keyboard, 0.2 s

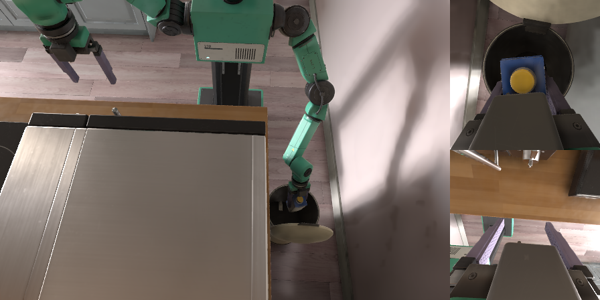R -316 531 429, 0 100 0, -100 0 5, 80. L 317 1214 288, 8 92 -39, -98 0 -20, 55. Camera 1632, 0 91 41, 100 0 0

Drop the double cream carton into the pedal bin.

R> f18 L> d1 f17 x3
